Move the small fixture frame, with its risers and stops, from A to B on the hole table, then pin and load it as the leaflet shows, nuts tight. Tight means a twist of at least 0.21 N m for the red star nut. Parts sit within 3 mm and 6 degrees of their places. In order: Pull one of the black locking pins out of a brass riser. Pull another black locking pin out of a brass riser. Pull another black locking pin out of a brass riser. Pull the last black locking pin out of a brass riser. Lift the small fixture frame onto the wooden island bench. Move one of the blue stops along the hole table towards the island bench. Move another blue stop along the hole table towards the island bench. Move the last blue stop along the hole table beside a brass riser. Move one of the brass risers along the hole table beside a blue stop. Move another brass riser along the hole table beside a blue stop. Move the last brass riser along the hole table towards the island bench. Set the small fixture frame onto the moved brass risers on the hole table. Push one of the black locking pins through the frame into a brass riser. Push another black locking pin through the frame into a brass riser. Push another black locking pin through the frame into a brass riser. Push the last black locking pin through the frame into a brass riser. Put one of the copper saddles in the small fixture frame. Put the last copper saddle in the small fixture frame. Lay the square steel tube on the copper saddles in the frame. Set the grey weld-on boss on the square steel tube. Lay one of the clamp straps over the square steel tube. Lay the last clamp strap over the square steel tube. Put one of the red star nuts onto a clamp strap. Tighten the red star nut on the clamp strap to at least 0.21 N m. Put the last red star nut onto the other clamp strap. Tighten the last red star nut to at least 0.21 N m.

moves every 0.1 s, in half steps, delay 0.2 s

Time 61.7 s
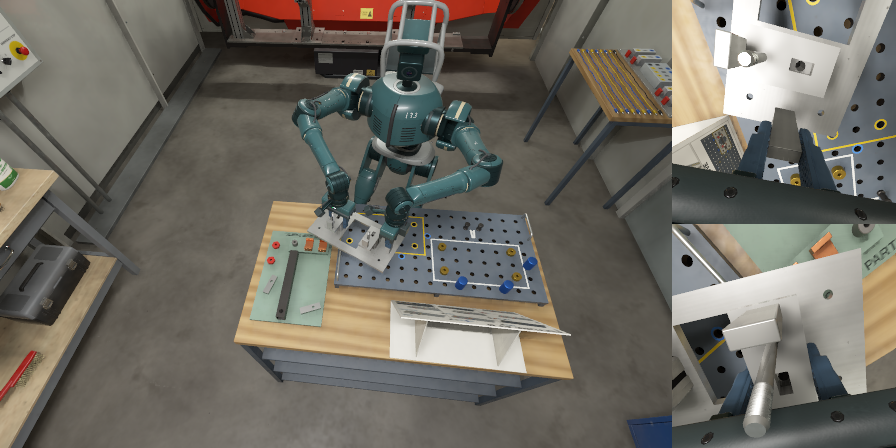C555 R495734421500600499415500553045e471668490 L540723393501600499553500585028e609672424

R421500553501482502500 L436504582500482500500
R421502553501482502500 L435506583498482501500
R424504553501482502500 L436506582498482501500
R424506553501482502500 L436508582498482501500e442488516
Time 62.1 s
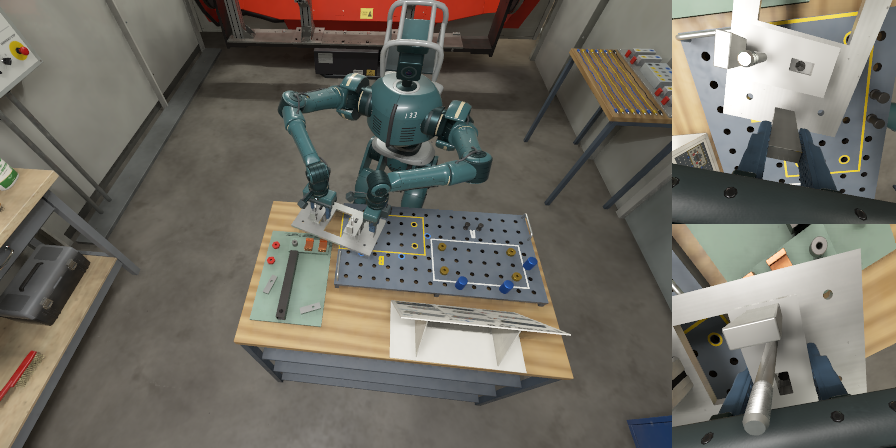C555 R478735432500600498409500541045e457667501 L527724410501600499541500591028e602670425

R424508553503482500500 L433512582500482500500e438492520
R423512551503482500500e462510554 L432514583498482501500e432496522
R423516551503482500500e466512553 L430518582498482501500e429502525
R426520549501482502500e470514550 L432524580498482501500e428504530
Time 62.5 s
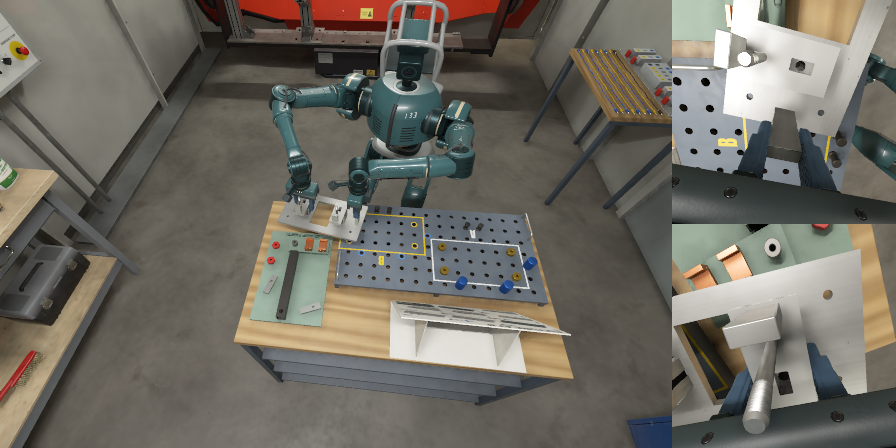C555 R462738442500600498404500528045e447669513 L513727427501600500528500596028e590668428

R428526549501484502500e474518546 L435530578498484501500
R436538545501486502500e477524538 L440540571498484501500
R442548540503486500500e482526531 L446550563498486501500
R463550527503492500500e489526512 L464554541498492501500
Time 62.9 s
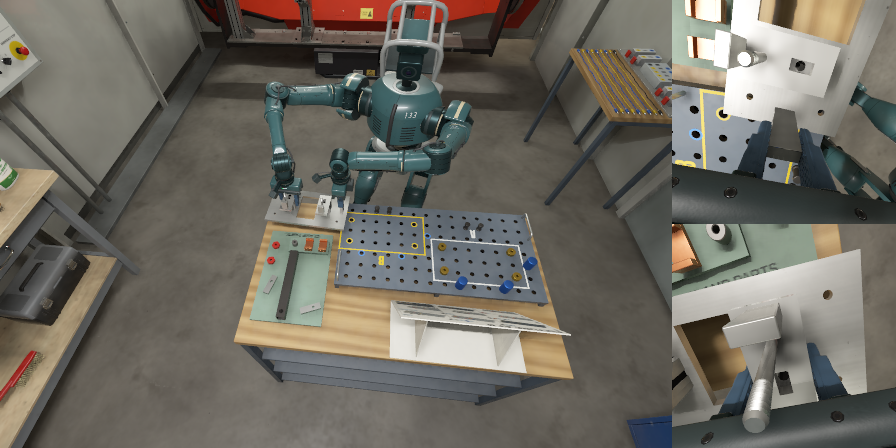C555 R447745452500600498401500515045e440673525 L499734444501600500515500599028e574670434

R481546514e496520501 L481550521498496501500
R495536504501500502500e499516493 L495540507
R500526500e501512489 L500530503
R501522502e501512489 L500526500
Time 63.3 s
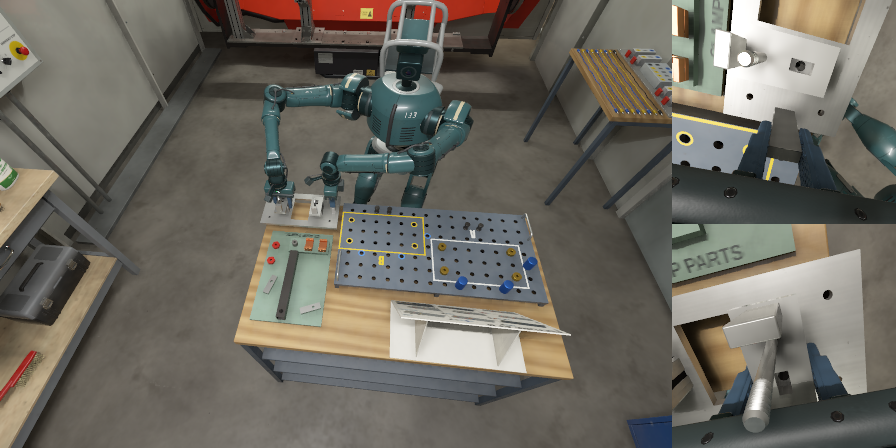C555 R439757457500600499400500510045e437679529 L492746452501600500510500600028e565676439

R501520502e502506490 L501524502
R501510502 L501514502
hold
hold
